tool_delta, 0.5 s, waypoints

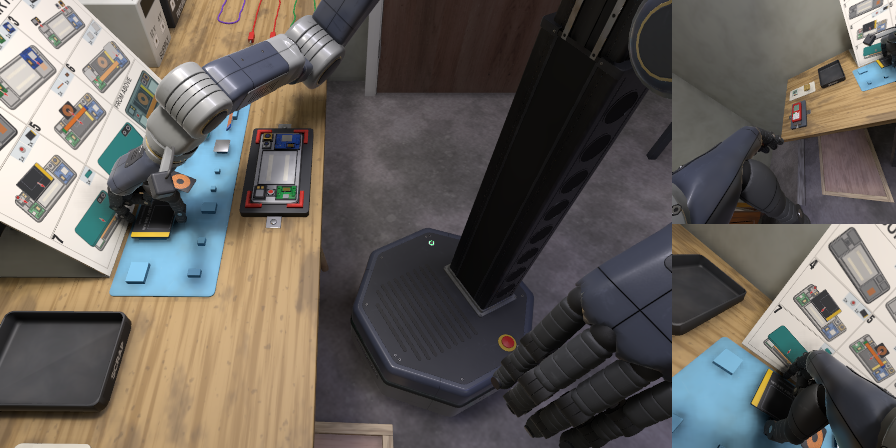R -285 551 422, 0 100 0, -100 0 1, 43, tips 15 7 125, 15 87 126, 6 44 74, -10 40 66, -21 39 60. L 167 304 117, 0 100 0, 89 0 45, 96, tips 15 12 123, 21 -106 124, 4 -106 125, -13 -107 122, -28 -104 102. Base. Camera 1420, -1 81 59, 100 1 0

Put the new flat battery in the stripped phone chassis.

R500500500500500500493t500503500i500492500m500499500r500500500l501500500 L500500500500500500500 B500500500
